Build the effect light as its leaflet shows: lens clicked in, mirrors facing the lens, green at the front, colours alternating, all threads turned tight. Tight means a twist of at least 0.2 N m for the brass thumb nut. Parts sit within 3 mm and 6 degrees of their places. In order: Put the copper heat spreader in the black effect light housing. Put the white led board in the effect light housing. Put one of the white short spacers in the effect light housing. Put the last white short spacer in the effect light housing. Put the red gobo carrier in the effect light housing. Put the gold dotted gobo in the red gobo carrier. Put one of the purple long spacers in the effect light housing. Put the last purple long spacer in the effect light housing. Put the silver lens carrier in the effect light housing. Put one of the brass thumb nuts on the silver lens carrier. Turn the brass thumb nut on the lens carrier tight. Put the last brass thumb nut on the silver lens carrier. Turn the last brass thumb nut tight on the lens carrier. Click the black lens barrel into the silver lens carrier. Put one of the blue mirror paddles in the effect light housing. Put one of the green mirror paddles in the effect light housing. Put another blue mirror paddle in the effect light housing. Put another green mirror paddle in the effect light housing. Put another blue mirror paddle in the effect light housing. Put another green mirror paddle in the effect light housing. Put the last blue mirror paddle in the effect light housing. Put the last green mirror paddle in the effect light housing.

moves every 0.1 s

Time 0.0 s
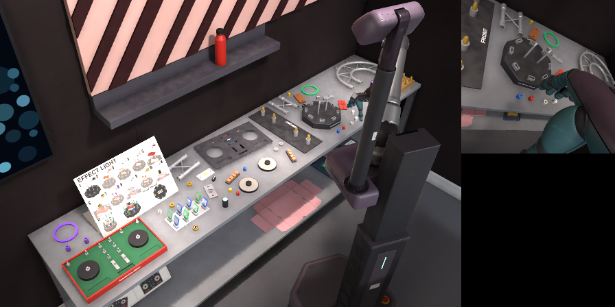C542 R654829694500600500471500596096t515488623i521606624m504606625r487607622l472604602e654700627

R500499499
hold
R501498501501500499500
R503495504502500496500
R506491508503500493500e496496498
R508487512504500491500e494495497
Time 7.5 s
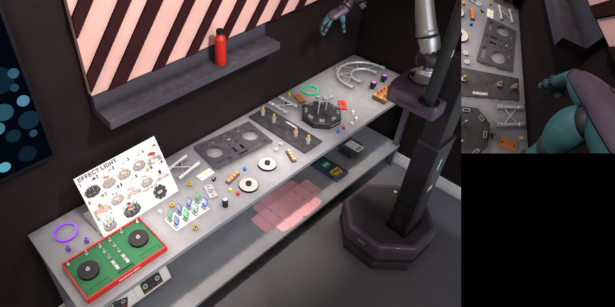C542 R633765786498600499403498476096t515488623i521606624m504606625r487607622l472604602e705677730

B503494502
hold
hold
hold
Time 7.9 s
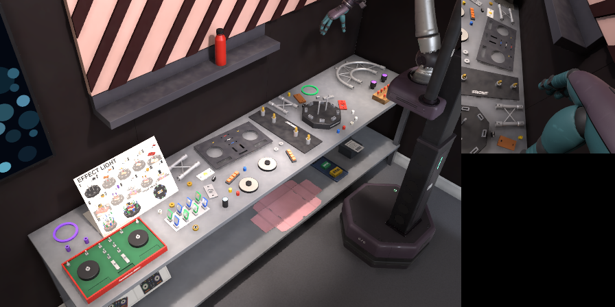C542 R633765787498600499403498475096t515488623i521606624m504606625r487607622l472604602e705677731

hold
hold
hold
hold
R505503499t500506501i500494501m500493500r500493500l500495503
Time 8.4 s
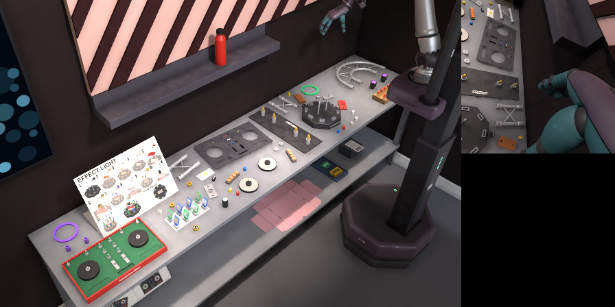C542 R633766787498600499403498475096t515488623i521606624m504606625r487607622l472604602e705677732

R508506499t500512501i500488501m500488500r500488500l500491505
R509506499t500512501i500486501m500488500r500488500l500491504
Rt500513500i500488500m500488500r500488500l501490504
Rt500512500i500489500m500488500r500488500l501492503
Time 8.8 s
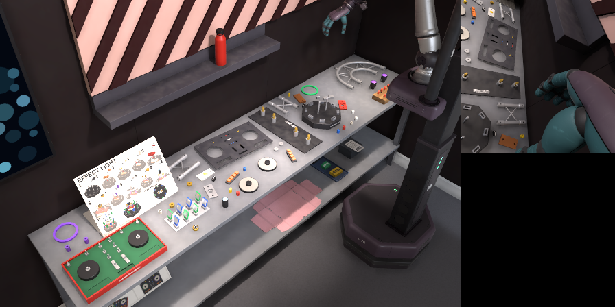C542 R635767787498600499403498475075t515502624i521590626m504593625r488593622l472594607e706677732

Rt500507500i500497500m500493500r500494500l500491502
R501500500t500507500i500497500m500498500r500494500
Rt500504500i500496500m500496500r500496500
Rt500506500i500496500m500498500l500499500
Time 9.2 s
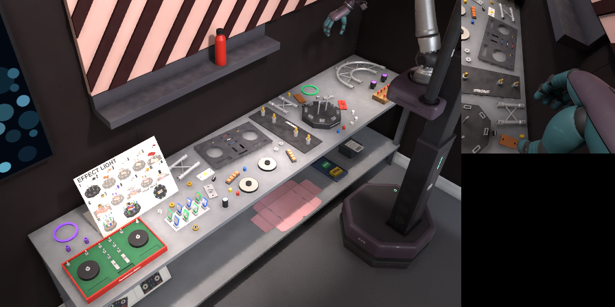C542 R635767787498600499403498475058t515511624i521584626m504585625r488583622l472585609e706677732

Rt500501500i500497500m500496500
R501501499t500507500i500497500
R501504499t500499500i500499500e500505500
R501508499t500498500e500509500
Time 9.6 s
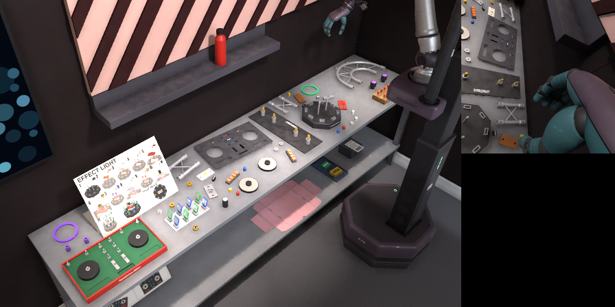C542 R635768787498600499403498475050t515516624i521580626m504581625r488582622l472584610e706677732

R502514499i500501500e500515500
R502518500e500520500
R502524500e500525501
R501529500e499528501
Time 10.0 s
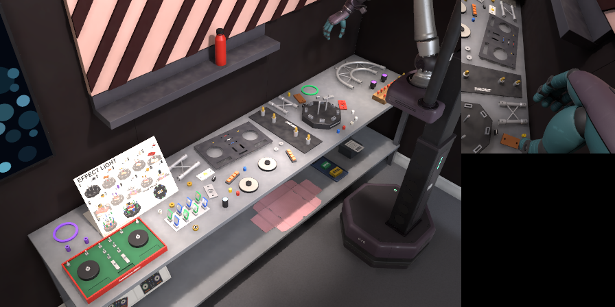C542 R635773787498600499403498475054t515513624i521581626m504581625r488582622l472584610e706683732

R501534499e499530503
R501533499e499530502
R501531499e499530501
R501528500e500530500
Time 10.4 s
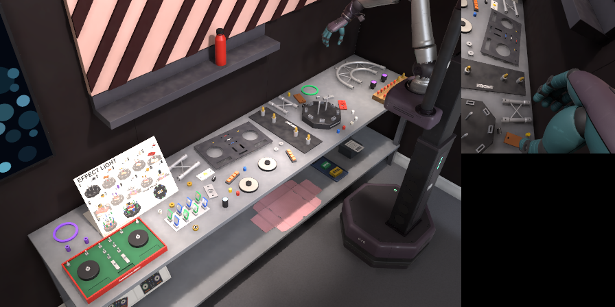C542 R635784787498600499403498475054t515512624i521581626m504581625r488582622l472584610e706692732

R501529500e500530501
R501528500e500529500
R502529499e500529501
R502528499e500529500
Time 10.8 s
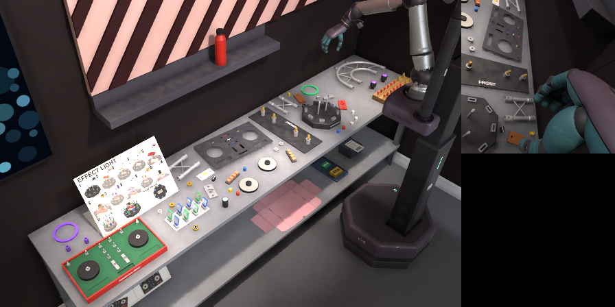C542 R635793787498600499403498475054t515512624i521581626m504581625r488582622l472584610e706701733

R502529499e500529500
R501527500e499529500
R501527500e499529500
R501528500e499529500
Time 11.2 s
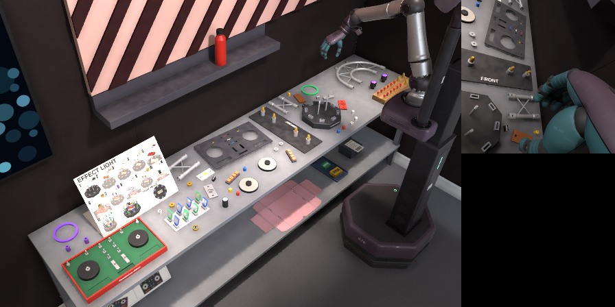C542 R635802787498600499403498475054t515512624i521581626m504581625r488582622l472584610e706710732

R501528499e500529500
R501529499e500529501
R501528499e500529501
R501527500e500529500
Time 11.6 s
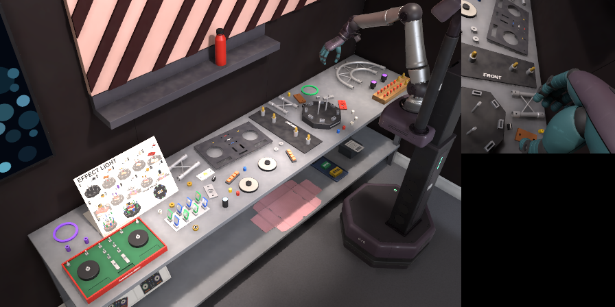C542 R635811787498600499403498475054t515512624i521581626m504581625r488582622l472584610e706719733

R501528500e500529500
R501527500e500529500
R501528499e500529500
R501528499e500529500
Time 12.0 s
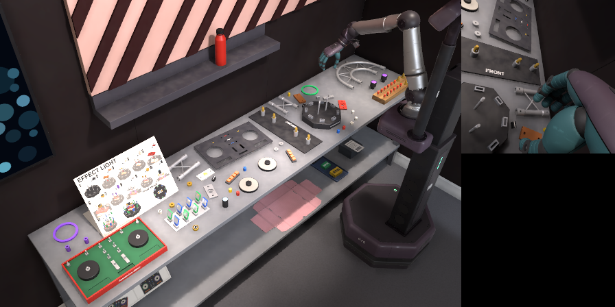C542 R635820787498600499403498475054t515512624i521581626m504581625r488582622l472584610e706728733

R501528499e500529500
R501529500e500529501
R501528500e500529500
R501529500e499529501
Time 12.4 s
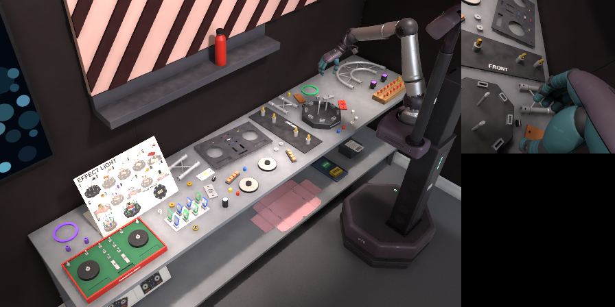C542 R635829787498600499403498475054t515512624i521581626m504581625r488582622l472584610e706737733

R501528499e500529500
R501528499e500529500
R501528499e500529500
R501526500e500529500
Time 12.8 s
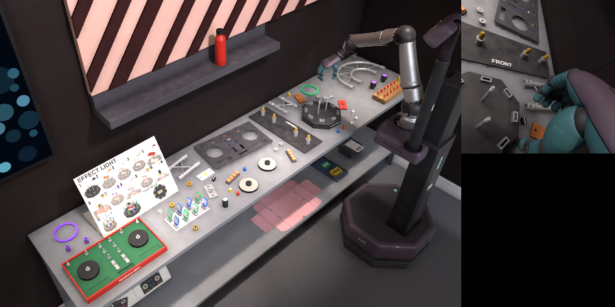C542 R635838787498600499403498475054t515512624i521581626m504581625r488582622l472584610e706746733

R501523500e500528498
R501518500e501525498
R501513499e501518498
R501508499e500511499
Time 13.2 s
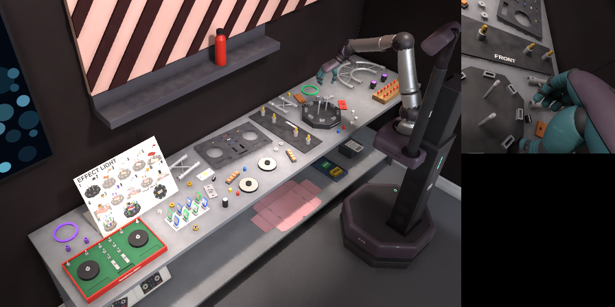C542 R635844787498600499403498475054t515512624i521581626m504581625r488582622l472584610e706754732

R501504500
hold
hold
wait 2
R501501499
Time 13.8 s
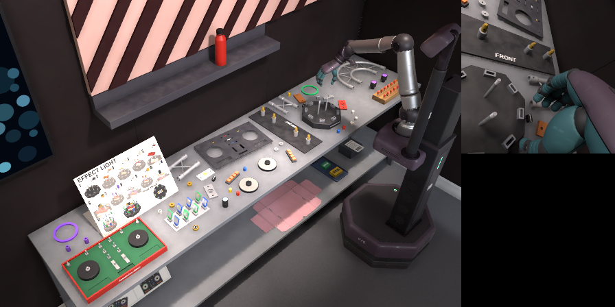C542 R635846787498600499403498475054t515512624i521581626m504581625r488582622l472584610e706755732

R501505499e500505501
R501512499e500513501
R501521500e500521501
R501529500e499527502
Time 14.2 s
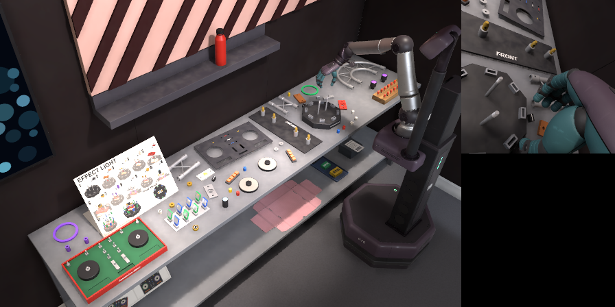C542 R635849787498600499403498475054t515512624i521581626m504581625r488582622l472584610e706758732

R501533500e499529502
R501532500e499529502
R501530499e499529501
R501528499e500529500
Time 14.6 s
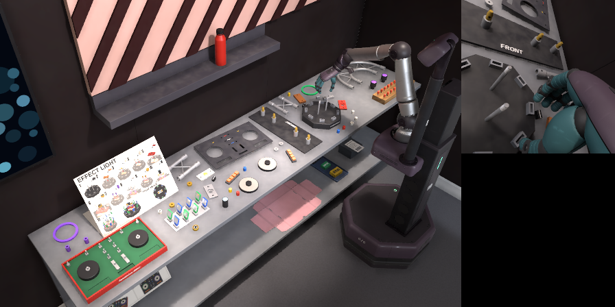C542 R635859787498600499403498475054t515512624i521581626m504581625r488582622l472584610e706767733

R501529499e500529500
R501528500e500529500
R501528500e500529500
R501528500e500529500
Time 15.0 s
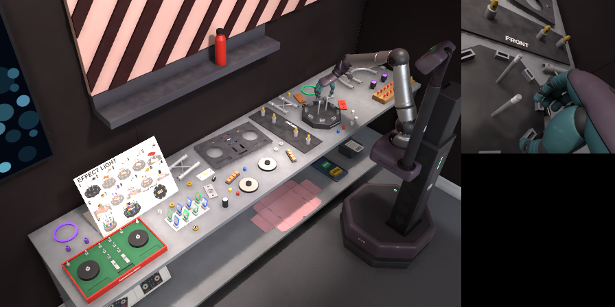C542 R635868787498600499403498475054t515512624i521581626m504581625r488582622l472584610e706776733

R501528500e500529500
R501526500e500529499
R501521500e501527498
R501513499e501519498
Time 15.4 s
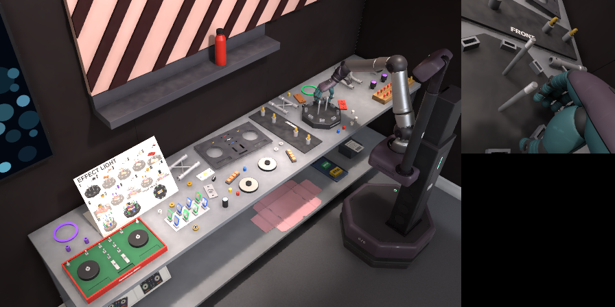C542 R635877787498600499403498475054t515512624i521581626m504581625r488582622l472584610e706785732

hold
hold
hold
hold
R494495508
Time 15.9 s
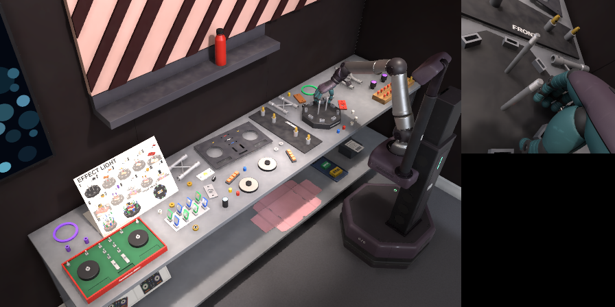C542 R635878787498600499403498475054t515512624i521581626m504581625r488582622l472584610e706788732

R485490518
R471490533501499500500
R459494546
R450502556
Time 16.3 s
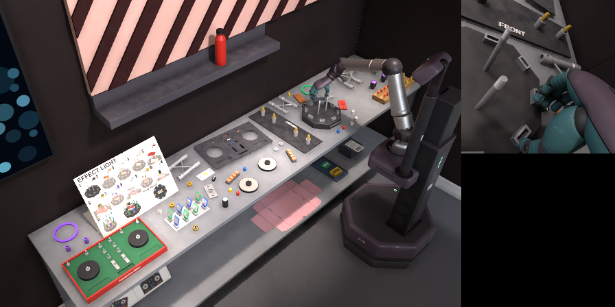C542 R628875795498600500403498475054t515512624i521581626m504581625r488582622l472584610e701792738

R447509560
R448516560
R452521555
R463526541
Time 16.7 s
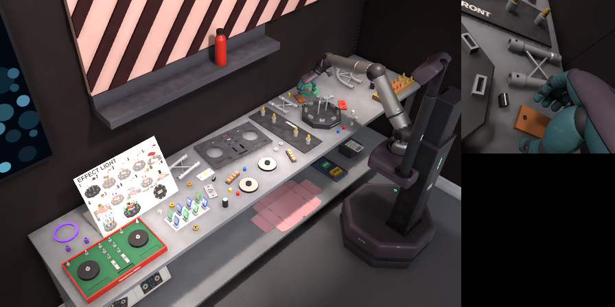C542 R611879814499600500403499474054t515512624i521581626m504581625r488582622l472584610e688810754

R476527526
R489520513
R496511505
hold
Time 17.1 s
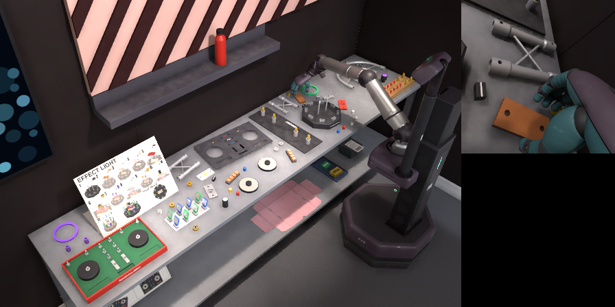C542 R605886820499600500403499474054t515512624i521581626m504581625r488582622l472584610e683822760

hold
hold
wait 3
R500499500
hold
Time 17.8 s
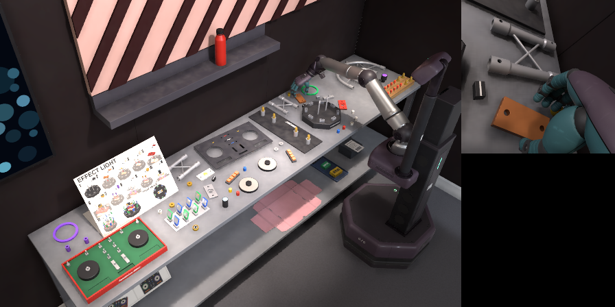C542 R605887820498600500403498475054t515512624i521581626m504581625r488582622l472584610e683822760

hold
hold
R498509498500494500500
R496519497499490500500
R496527497499490500500
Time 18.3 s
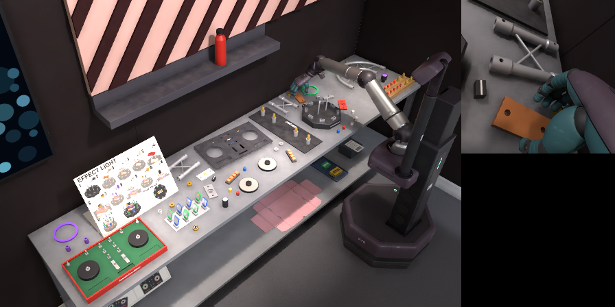C542 R604889820498600500405498470054t515512624i521581626m504581625r488582622l472584610e682825762

R498527498
R500519499
hold
hold
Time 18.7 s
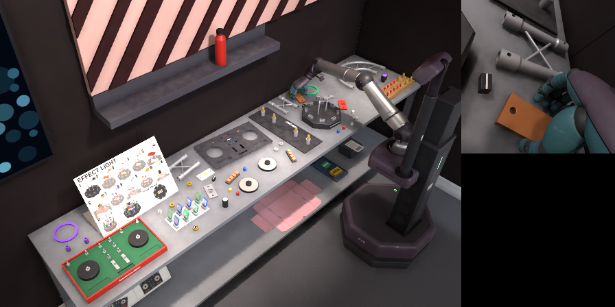C542 R603893820499600500406499465054t515512624i521581626m504581625r488582622l472584610e681829763

R501514499499500501500
hold
Rt500502501
Ri500501500
R501513500
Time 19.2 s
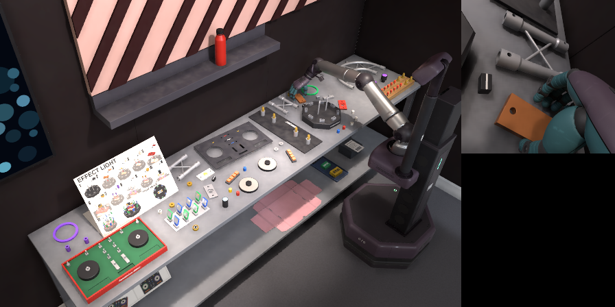C542 R603893820499600500406499465054t515511624i521581625m504581625r488582622l472584610e681829763

R501509500e498499501
R501503500e499493501
R501497500t500502500e499487501
R501495499e501487502
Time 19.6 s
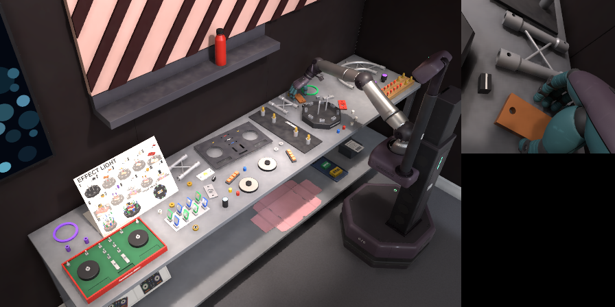C542 R603892820499600500406499465054t515512625i521581625m504581625r488582622l472584610e680827763

R501495499t499502500
hold
hold
hold
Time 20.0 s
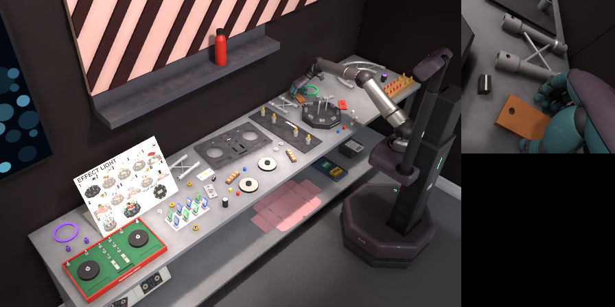C542 R604892820498600499406498465054t515512625i521581625m504581625r488582622l472584610e681824763

hold
hold
R504501499500499500500
R507504499
R508504499
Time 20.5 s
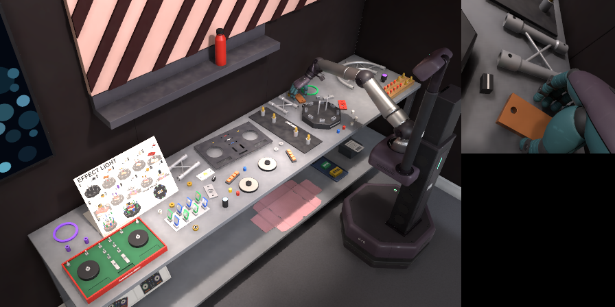C542 R604892820498600499407498465053t515513625i521581625m504581625r488582622l472584610e681824763

R506502500501499500500t501500500
hold
R502501500t501498500
hold
Rt500497500
Rt500505500i500494500m500494500r500494500l500495500
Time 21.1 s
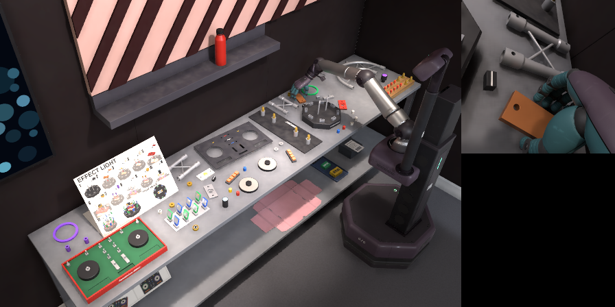C542 R605892820498600500407498464052t515514625i521581625m504581625r488582622l472584610e681823763

Rt500510500i500488500m500488500r500488500l500489500
Rt500507500i500492500m500492500r500492500l500494500
Rt501508498i500498499m500500499l500496500
Rt502520495i500494498m500499498r500498499
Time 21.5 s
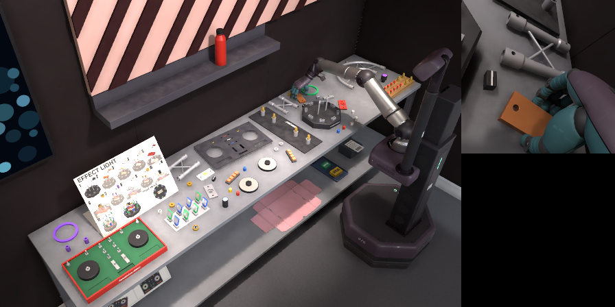C542 R605892820498600500407499464041t515518625i521574626m504574626r488573622l472576610e681823763

Rt503532491i500487497m500495498r500497499
Rt502531491i499485497m500493498r500495499
Rt502532490i499482496m500490498l500497500
R500498499t502532490i499481496m500489498
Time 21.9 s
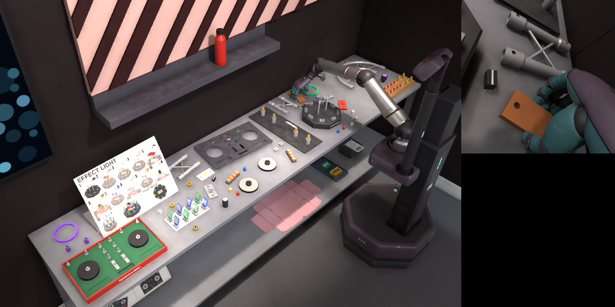C542 R606892820498600500407499464038t516521624i520575625m504574625r487574622l472574610e681823763

R500488499l500497500
R501476498499501501500
R505459491500507501500t501533489r501495499
R510447482500514501500
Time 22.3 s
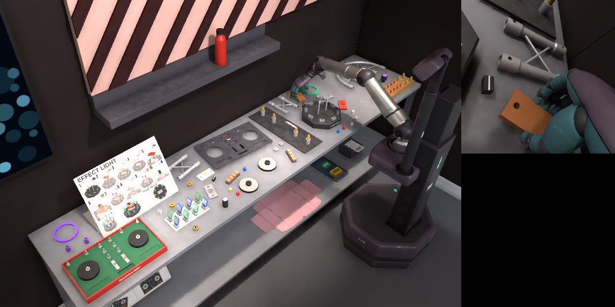C542 R606888819498600499406498465038t516521624i520574625m503574625r487573622l472571610e682820762

R517442469500523500500t501531490i500482496m501491497
R523443458500531500500
R527448451500537500500t500530491i500483496
R530453447500540500500t500529491r500496499
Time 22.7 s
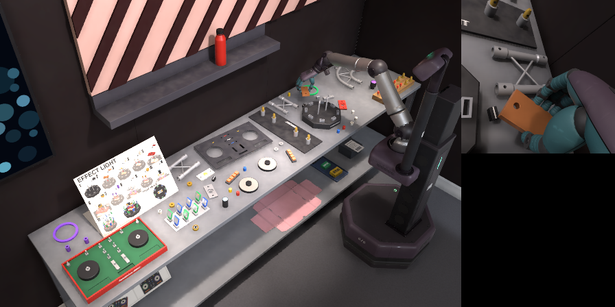C542 R611871808498600500400498494038t516521624i520574625m504574625r488573622l472571610e691796745

R531457445500541500500i500484496
R532461445500542500500
R531465446500541500500t499529492m500492498
R530469447500541500500
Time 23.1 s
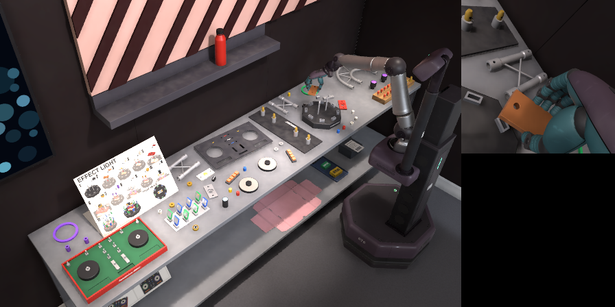C542 R620859791499600501408498538038t516521624i521574625m504574625r487573621l472571610e702780719

R529475450500539500500
R527482452500537500500
R523492460501532500500
R517504471501524500500t501528492i500485497
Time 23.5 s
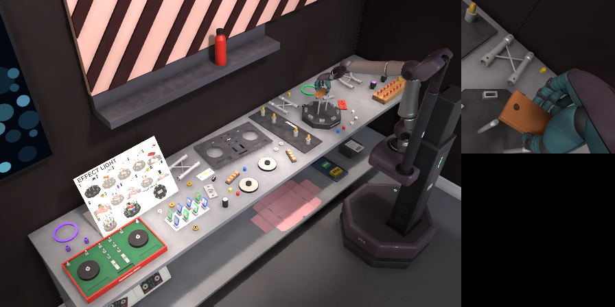C542 R629853776499600501430499571038t515520625i521574625m504574625r487573621l472571610e715775702

R510511483501515500500
R505510492
hold
R502501499t500527492i500486497
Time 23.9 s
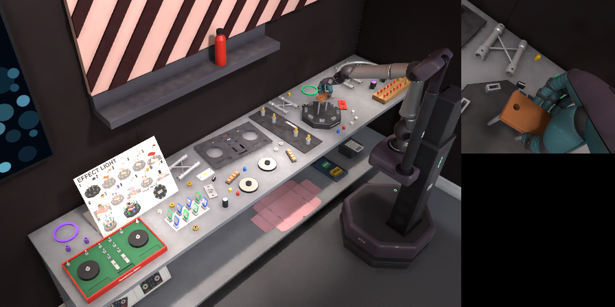C542 R631856772499600502440498580038t515520625i521574625m504574625r487573621l472571610e717774700

hold
hold
R501500500499498499500
R500501500499496499500
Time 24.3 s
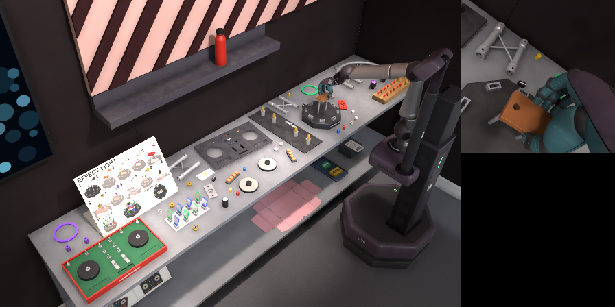C542 R631856772500600501439499579038t515520624i521574625m504574625r487573621l472571610e717774700

R500502500
R500503500
R501503500
R501503500
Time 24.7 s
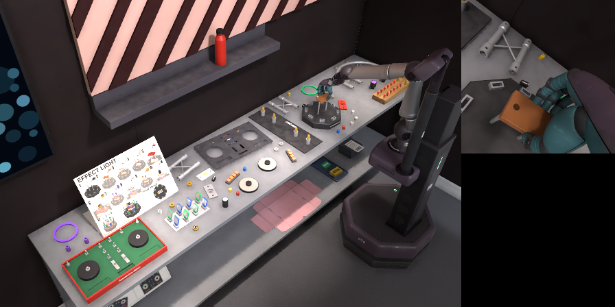C542 R631858772500600501437499578038t515520624i521574625m504574625r487573621l472571610e716774701

hold
hold
hold
hold
R502503500
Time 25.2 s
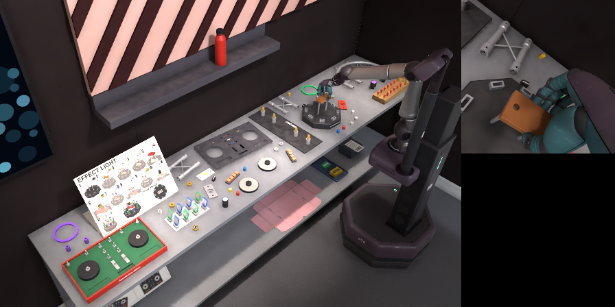C542 R631859772500600501437499578038t515520624i521574625m504574625r487573621l472571610e716774701

R502508500
R502510500
R501508500
R501505500
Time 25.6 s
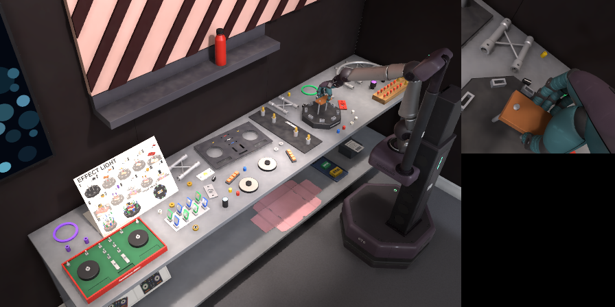C542 R631862772500600501437499578038t515520624i521574625m504574625r487573621l472571610e714775701

hold
hold
hold
hold
R501507499
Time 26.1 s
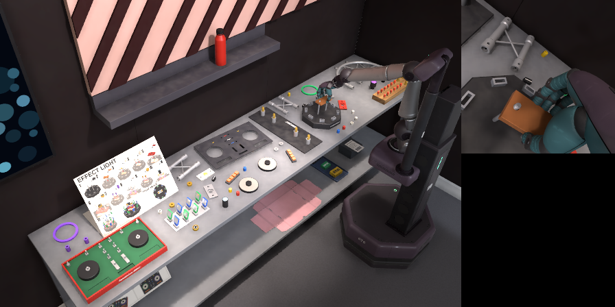C542 R631863772500600501437499578038t515520624i521574625m504574625r487573621l472571610e714775701

R501516499
R501525499
R501529500e481504501
R502531500
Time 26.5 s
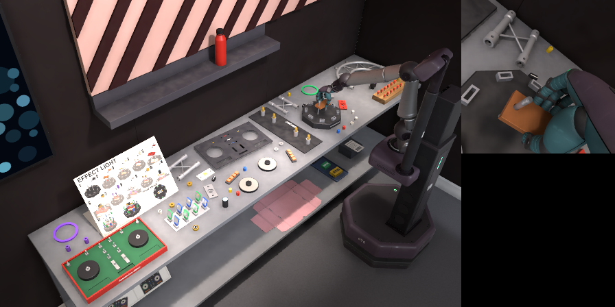C542 R631871772500600501437500578038t515520624i521574625m504574625r487573621l472571610e710775702

R501531500
R502529500
R501526500
R502518500
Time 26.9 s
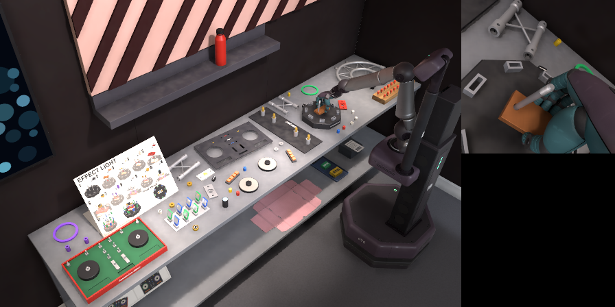C542 R631880772500600501437499578038t515520624i521574625m504574625r487573621l472571610e704777702

hold
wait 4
R501500500t500521495i500489498m501494498r500497500
Rt500507499i500496500m500498500r500499500
Rt500499500i500501500m500501500r500501500l500501500
